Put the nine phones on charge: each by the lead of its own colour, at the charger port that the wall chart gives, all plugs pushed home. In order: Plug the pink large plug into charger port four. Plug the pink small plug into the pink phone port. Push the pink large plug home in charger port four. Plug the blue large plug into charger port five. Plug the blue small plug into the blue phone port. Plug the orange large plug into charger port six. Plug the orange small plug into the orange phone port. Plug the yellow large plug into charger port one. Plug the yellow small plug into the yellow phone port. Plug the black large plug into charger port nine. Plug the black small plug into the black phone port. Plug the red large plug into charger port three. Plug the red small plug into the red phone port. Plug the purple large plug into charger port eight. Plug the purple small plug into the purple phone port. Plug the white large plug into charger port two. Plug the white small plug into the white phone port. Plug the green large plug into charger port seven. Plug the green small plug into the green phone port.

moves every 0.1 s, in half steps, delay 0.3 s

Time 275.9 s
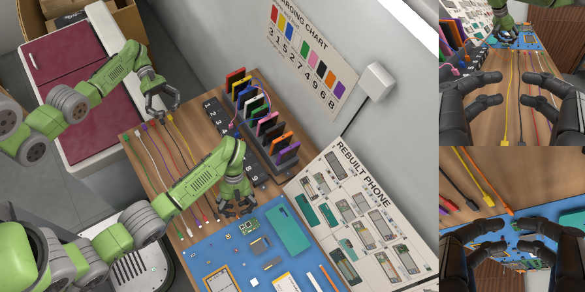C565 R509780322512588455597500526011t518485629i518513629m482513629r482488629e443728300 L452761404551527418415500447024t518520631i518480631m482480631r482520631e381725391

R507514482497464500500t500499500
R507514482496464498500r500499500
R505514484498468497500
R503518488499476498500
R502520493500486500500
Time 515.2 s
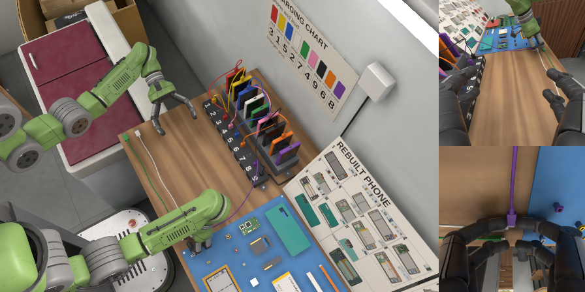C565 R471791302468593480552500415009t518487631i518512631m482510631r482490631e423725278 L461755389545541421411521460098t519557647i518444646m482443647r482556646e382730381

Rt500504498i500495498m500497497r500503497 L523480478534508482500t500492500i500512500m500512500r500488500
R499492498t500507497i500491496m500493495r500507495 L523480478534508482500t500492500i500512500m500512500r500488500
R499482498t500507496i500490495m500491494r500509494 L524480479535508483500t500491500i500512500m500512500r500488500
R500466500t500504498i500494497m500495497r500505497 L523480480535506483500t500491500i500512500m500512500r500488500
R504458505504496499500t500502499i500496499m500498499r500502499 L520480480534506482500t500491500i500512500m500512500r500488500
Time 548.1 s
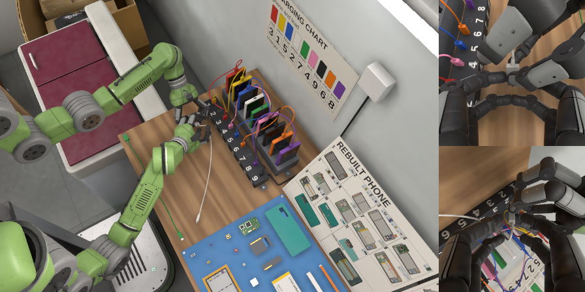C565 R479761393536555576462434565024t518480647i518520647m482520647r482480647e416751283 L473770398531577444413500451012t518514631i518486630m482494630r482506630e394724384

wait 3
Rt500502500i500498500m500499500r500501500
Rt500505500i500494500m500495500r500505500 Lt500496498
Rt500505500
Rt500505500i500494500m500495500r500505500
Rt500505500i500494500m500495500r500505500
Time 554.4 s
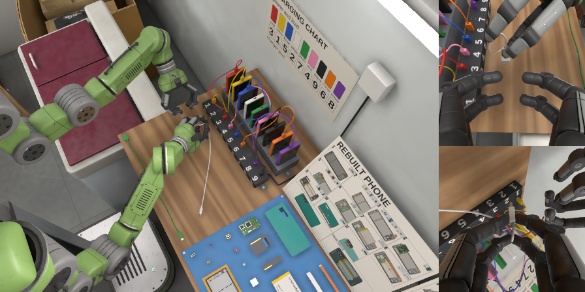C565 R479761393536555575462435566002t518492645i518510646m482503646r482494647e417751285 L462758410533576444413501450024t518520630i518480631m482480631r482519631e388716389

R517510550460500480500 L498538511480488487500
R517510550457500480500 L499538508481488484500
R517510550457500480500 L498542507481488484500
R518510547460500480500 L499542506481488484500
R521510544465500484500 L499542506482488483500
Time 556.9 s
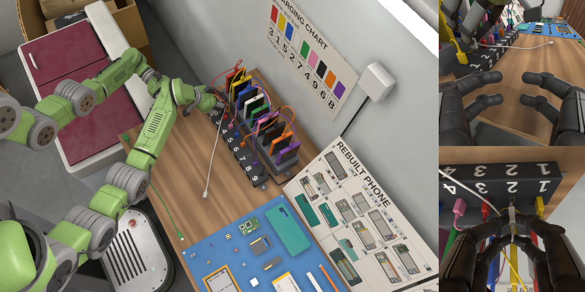C565 R497771420557576532451500587002t518492645i518510646m482503646r482494647e431726328 L458781421570527434432500427024t518520630i518480631m482480631r482519631e382731400

hold
hold
hold
hold
hold
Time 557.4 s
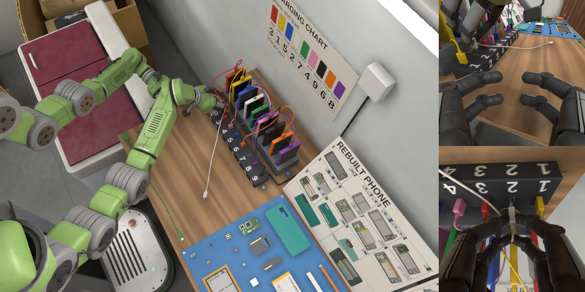C565 R497771420557576532451500587002t518492645i518510646m482503646r482494647e431726328 L458781421570527434432500427024t518520630i518480631m482480631r482519631e382731400

hold
hold
hold
hold
hold
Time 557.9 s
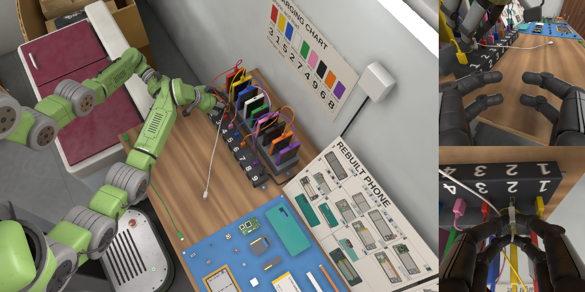C565 R497771420557576532451500587002t518492645i518510646m482503646r482494647e431726328 L458781421570527434432500427024t518520630i518480631m482480631r482519631e382731400

hold
hold
hold
hold
hold
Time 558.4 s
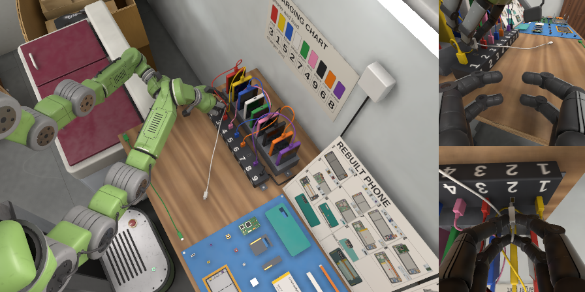C565 R497771420557576532451500587002t518492645i518510646m482503646r482494647e431726328 L458781421570527434432500427024t518520630i518480631m482480631r482519631e382731400

hold
hold
hold
hold
hold
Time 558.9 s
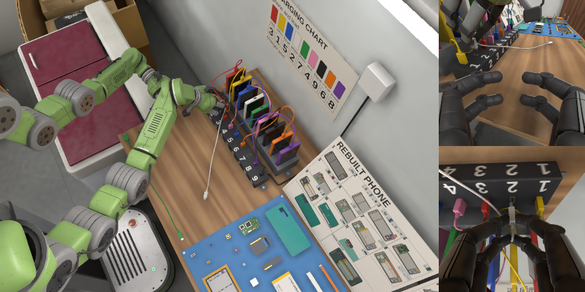C565 R497771420557576532451500587002t518492645i518510646m482503646r482494647e431726328 L458781421570527434432500427024t518520630i518480631m482480631r482519631e382731400

hold
hold
hold
hold
hold
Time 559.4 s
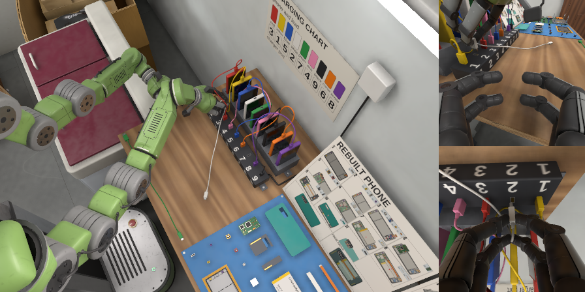C565 R497771420557576532451500587002t518492645i518510646m482503646r482494647e431726328 L458781421570527434432500427024t518520630i518480631m482480631r482519631e382731400

hold
hold
hold
hold
hold
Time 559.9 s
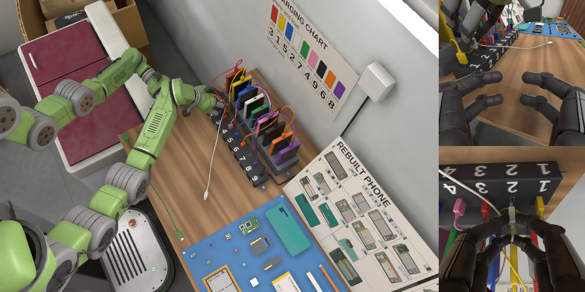C565 R497771420557576532451500587002t518492645i518510646m482503646r482494647e431726328 L458781421570527434432500427024t518520630i518480631m482480631r482519631e382731400

hold
hold
hold
hold
hold
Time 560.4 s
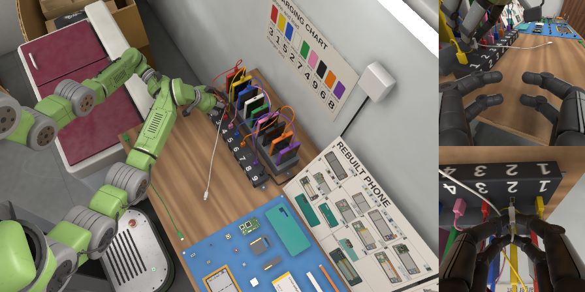C565 R497771420557576532451500587002t518492645i518510646m482503646r482494647e431726328 L458781421570527434432500427024t518520630i518480631m482480631r482519631e382731400

hold
hold
hold
hold
hold
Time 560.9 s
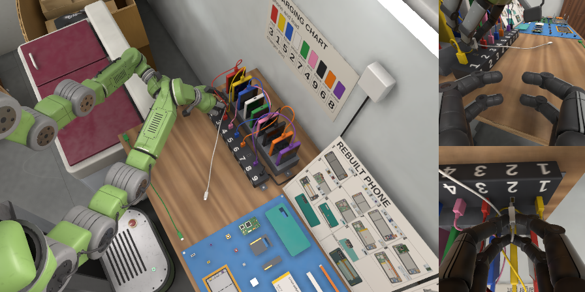C565 R497771420557576532451500587002t518492645i518510646m482503646r482494647e431726328 L458781421570527434432500427024t518520630i518480631m482480631r482519631e382731400

R499502496506500501500
R499504496510500503500
R499504496510500503500
R499504496
R498506497
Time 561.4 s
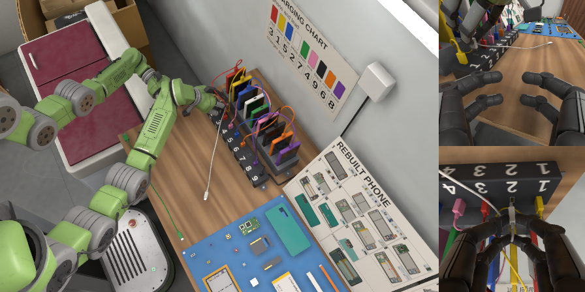C565 R497772420557575534451498587002t518492645i518510646m482503646r482494647e431728327 L458781421570527434432500427024t518520630i518480631m482480631r482519631e382731400

R498508497
R499512498
R499516496
R501522494
R501526494
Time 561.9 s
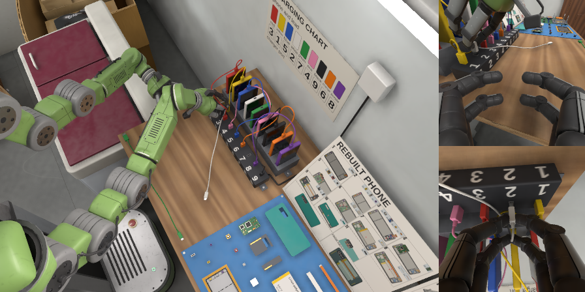C565 R497773420556574536451494587002t518492645i518510646m482503646r482494647e431729326 L458781421570527434432500427024t518520630i518480631m482480631r482519631e382731400

R501532494
R500536493
R502530493
hold
R500528493
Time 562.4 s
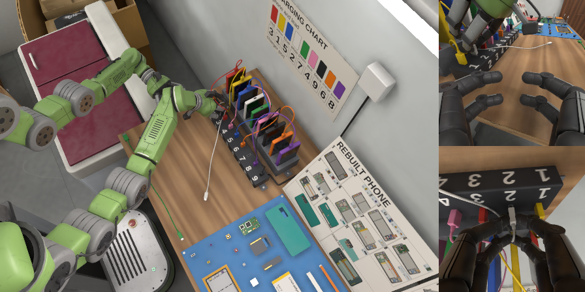C565 R497776420556574537451494587002t517493645i518510645m482503646r482494647e431729326 L458781421570527434432500427024t518520630i518480631m482480631r482519631e382731400

hold
Rt501527483i500460472m500460468r500543466
R501518494t501519489i500469481m500470479r500533477 L500492500
R499510496t501504498i500488495m500493494r500510493 L498486504
R498508497497500500500t501492502i500504501m500511500r500492499 L496484505500498500500
R498506497496500498500t501491502i500507501m500514501r500489499 L495482504
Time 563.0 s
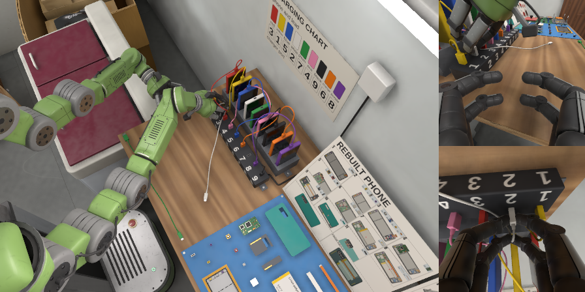C565 R497776420556574537451494587002t517493645i518510645m482503646r482494647e431729326 L458781421570527434432500427024t518520630i518480631m482480631r482519631e382731400

R498504497t501492502i500508501m500515502r500488500 L494478502
R498494497498500497500t500496501m500508502r500490501 L494474502500498500500
R496488495t500499500r500493501 L492468506
R494480495499500498500t500501500i500503501m500501500 L490464507500498500500e493498498
R488468491498500497500e500500503 L490460507500496500500e492496496
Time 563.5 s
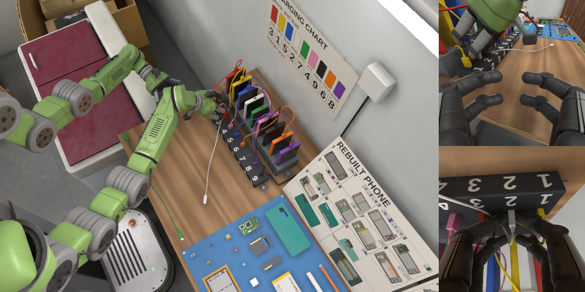C565 R497777420556575535451496587016t519483647i518515646m482516646r482484646e431728327 L457776423571527435432500426024t518520630i518480631m482480631r482519631e380730399

R485458486496500498500i500499500m500499499r500499500 L490464507e493494498
R476452475m500499500r500502500 L492468506500498500500
R467452463r500504500 L494474505
R455456447499500498500 L494478502499498498500
R449464439 L494480502
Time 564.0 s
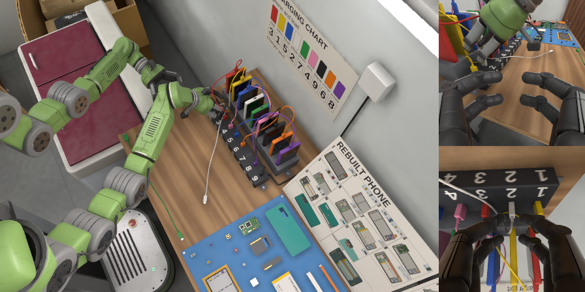C565 R494769418558575533451499587019t519484647i518518647m482518646r482479647e429729324 L455767426573528437435500424024t518520630i518480631m482480631r482519631e378728397

R455476444 L496480501
R469486459r500501500 L497482502500498500500
R485496476
hold
hold
